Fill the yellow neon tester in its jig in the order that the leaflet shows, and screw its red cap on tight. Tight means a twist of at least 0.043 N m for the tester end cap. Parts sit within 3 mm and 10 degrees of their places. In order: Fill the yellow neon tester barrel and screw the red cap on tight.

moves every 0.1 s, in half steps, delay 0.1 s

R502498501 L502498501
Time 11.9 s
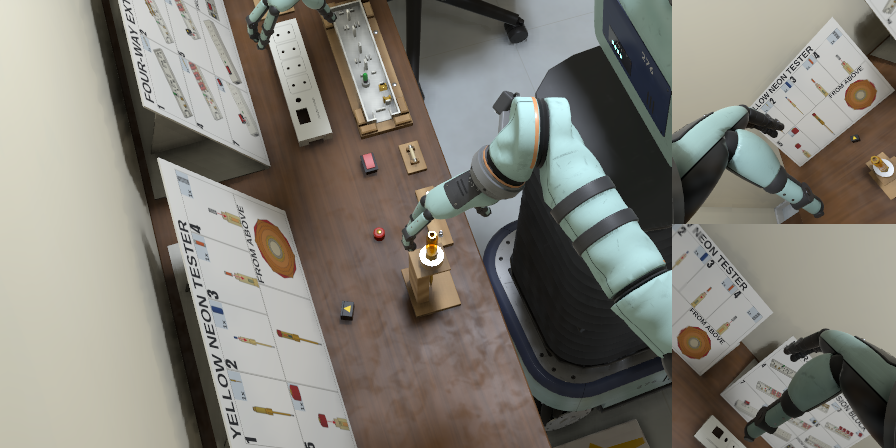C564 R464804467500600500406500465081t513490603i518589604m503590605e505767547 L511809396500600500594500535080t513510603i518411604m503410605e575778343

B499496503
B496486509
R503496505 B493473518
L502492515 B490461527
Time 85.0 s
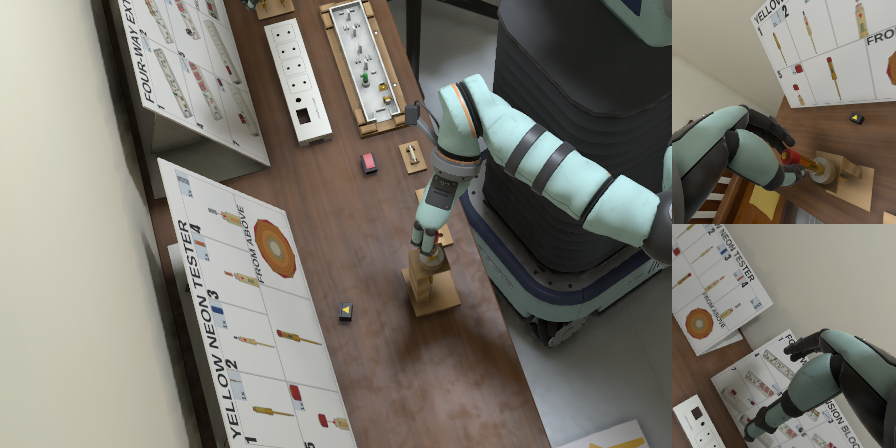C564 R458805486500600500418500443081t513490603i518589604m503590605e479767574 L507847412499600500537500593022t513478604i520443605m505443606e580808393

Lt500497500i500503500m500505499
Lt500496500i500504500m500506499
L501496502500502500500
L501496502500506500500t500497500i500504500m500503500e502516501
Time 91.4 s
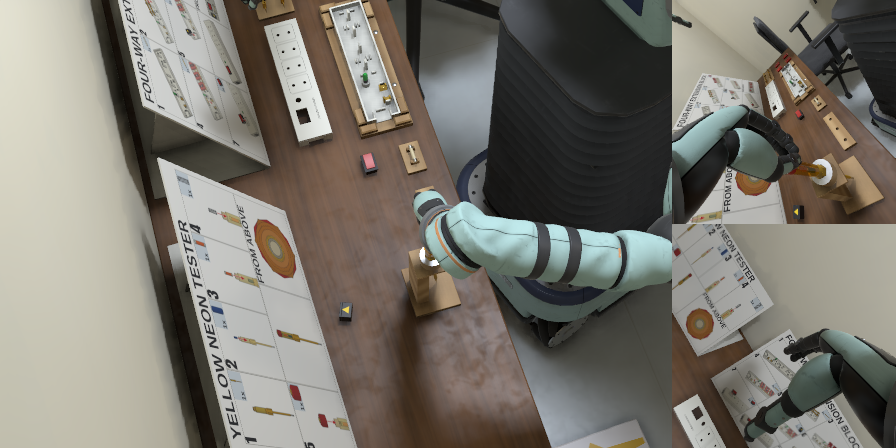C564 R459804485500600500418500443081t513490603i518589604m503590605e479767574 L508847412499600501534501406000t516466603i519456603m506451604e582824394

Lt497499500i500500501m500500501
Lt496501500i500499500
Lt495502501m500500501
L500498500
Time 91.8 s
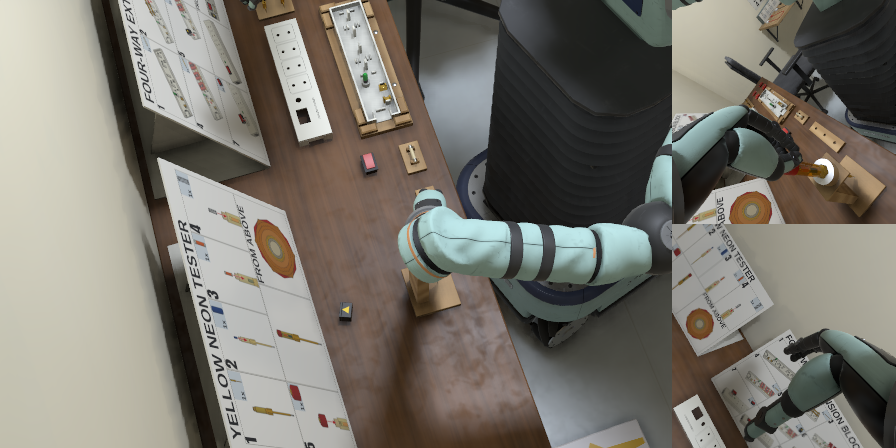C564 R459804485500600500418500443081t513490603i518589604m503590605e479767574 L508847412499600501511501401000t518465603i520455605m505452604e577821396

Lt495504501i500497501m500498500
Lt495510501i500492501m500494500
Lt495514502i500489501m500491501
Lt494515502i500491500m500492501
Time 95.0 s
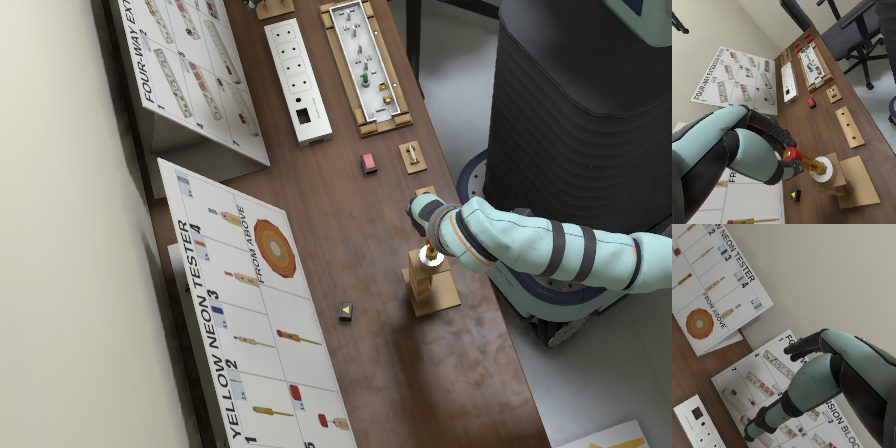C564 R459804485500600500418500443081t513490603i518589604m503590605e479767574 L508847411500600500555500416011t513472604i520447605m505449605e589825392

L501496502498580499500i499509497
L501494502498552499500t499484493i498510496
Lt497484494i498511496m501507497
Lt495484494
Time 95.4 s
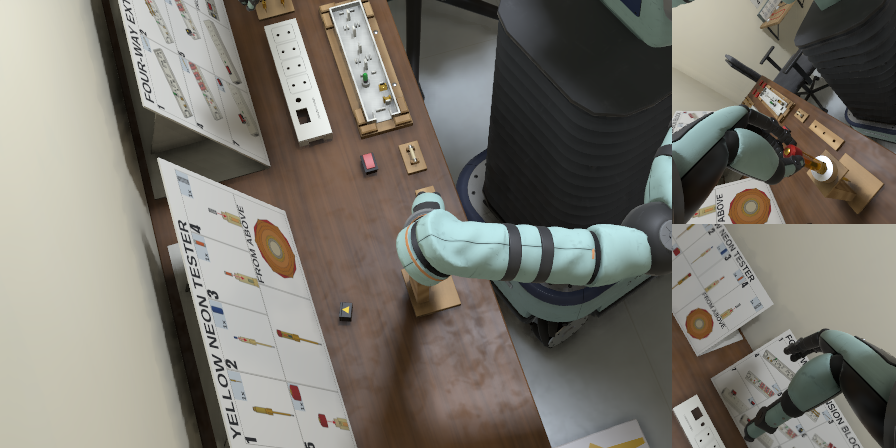C564 R458805485500600500418500443081t513490603i518589604m503590605e479767574 L507847411500600501511501401008t517470603i520447605m504452604e577821396

hold
Lt494483493m500505498
hold
Lt493483493
Lt497491497i499506498m500502499
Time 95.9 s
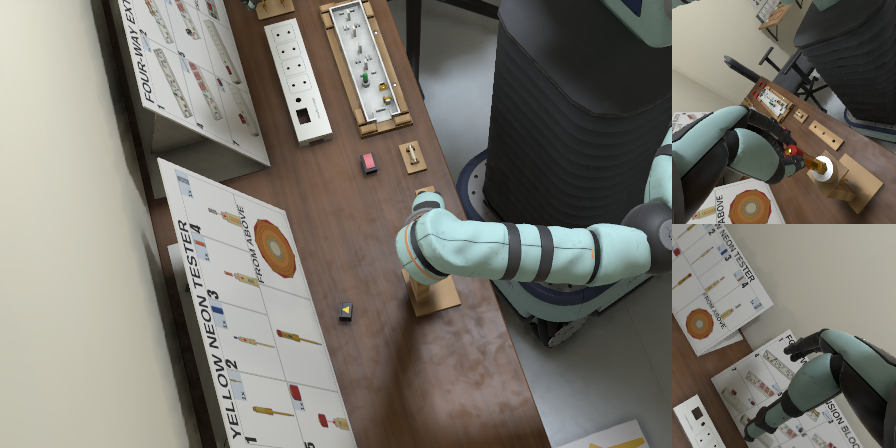C564 R459804485500600500418500443081t513490603i518589604m503590605e479767574 L507847411500600500511500401009t517471604i520447605m504452604e577821396

Lt501500500i500501500m501500500
Lt501501500i500499500m500499500
Lt500502500i500498500m500498500
L503490503t499502500i500498500m500497500
L504480501t499502500i500497500m500497500
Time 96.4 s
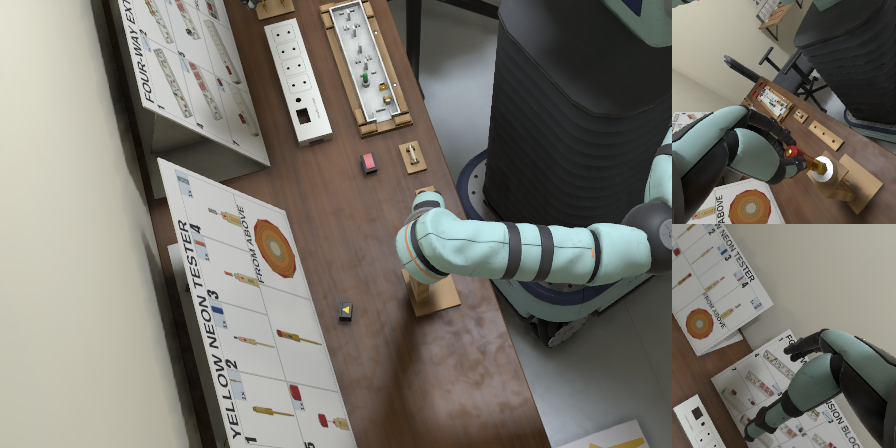C564 R459804485500600500418500443081t513490603i518589604m503590605e479767574 L507847411500600500511500401012t518473604i520445605m504451604e577821396

L504468501500498500500t497509500i500492500m500489500
L503454505500494500500t496510500i500492500m501488500
L509444513500484500500t496509500i500495500m501490501
L518440524500476500500
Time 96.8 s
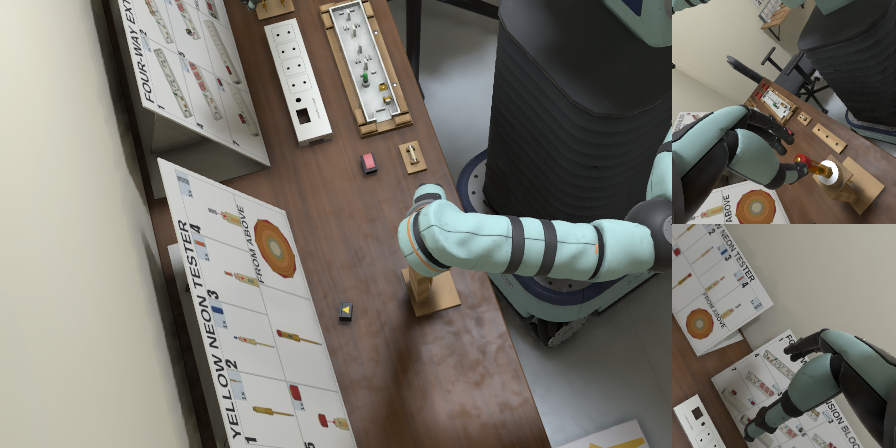C564 R459804485500600500418500443081t513490603i518589604m503590605e479767574 L508841411500600500513500401027t516480604i520438605m505441604e577817395

L528442533500470500500e533490484
L535450539502470501500t499501500
L532458540502474501500
L528468535502478501500
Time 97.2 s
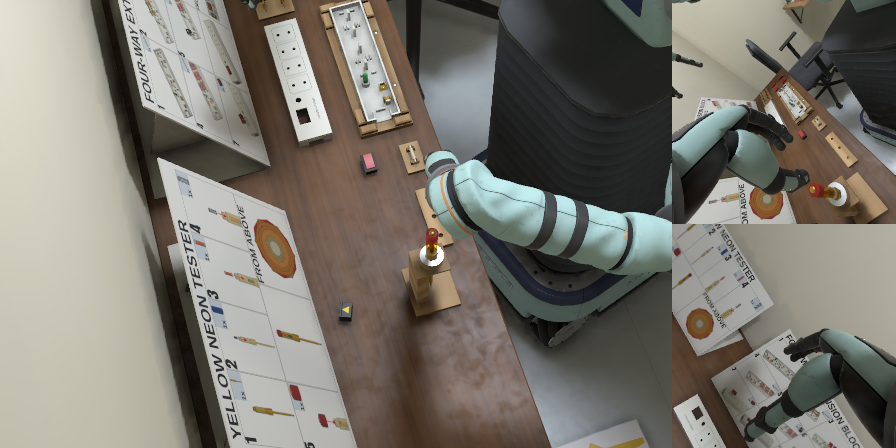C564 R459804485500600500418500443081t513490603i518589604m503590605e479767574 L513829418500600500533500406035t513485604i520437605m505437605e584813392

L518480524502484501500
L509490513
hold
L502496501501500498500
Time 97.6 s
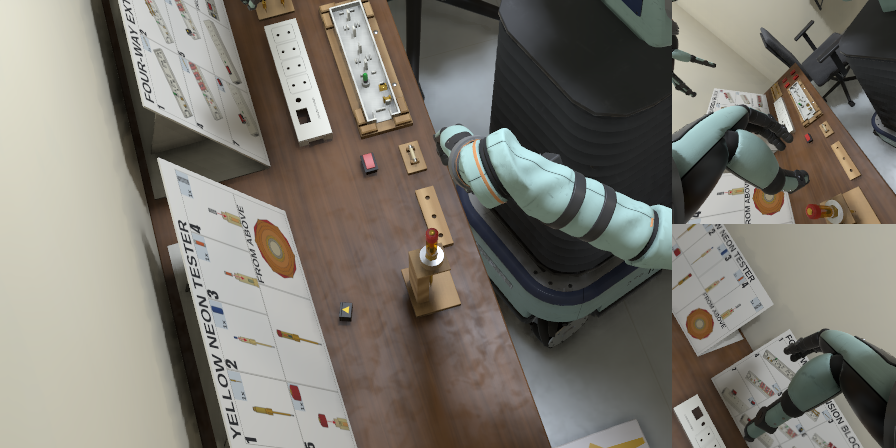C564 R459804485500600500418500443081t513490603i518589604m503590605e479767574 L517825423499600500544500410035t513485604i520437605m505437605e589812390

hold
hold
L501498502
hold
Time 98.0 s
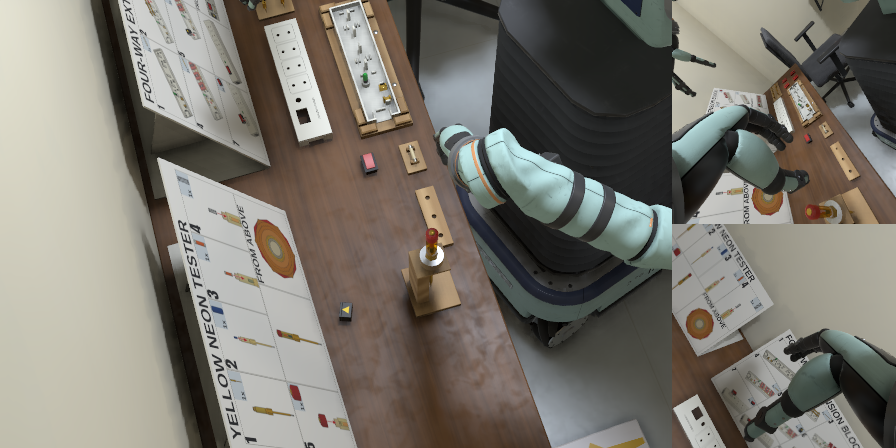C564 R459804485500600500418500443081t513490603i518589604m503590605e479767574 L517825423500600500544500410035t513485604i520437605m505437605e589811390

hold
hold
hold
hold
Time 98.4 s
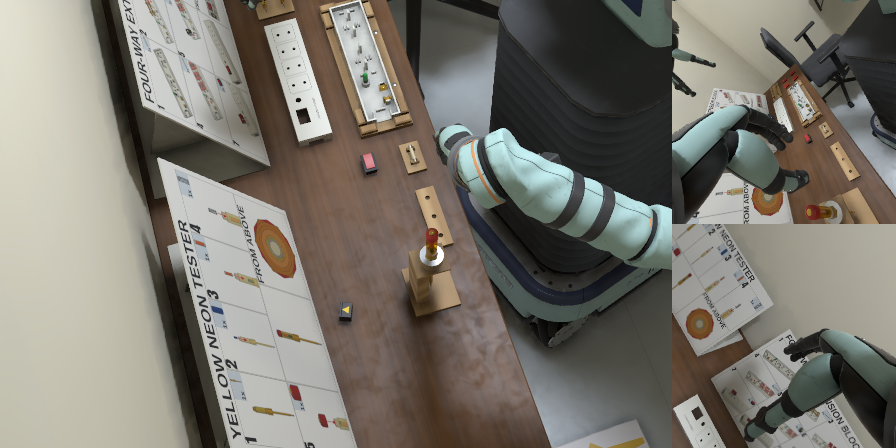C564 R459804485500600500418500443081t513490603i518589604m503590605e479767574 L517825423500600500544500410035t513485604i520437605m505437605e589811390

hold
hold
hold
hold
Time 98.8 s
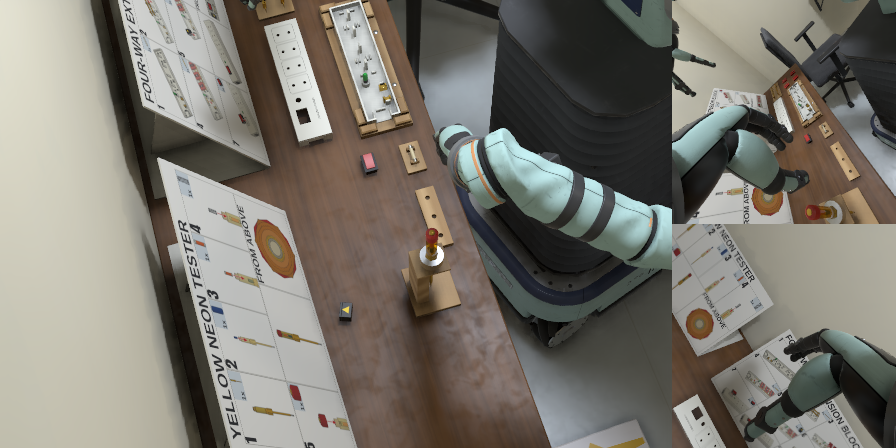C564 R459804485500600500418500443081t513490603i518589604m503590605e479767574 L517825423500600500544500410035t513485604i520437605m505437605e589812390

done
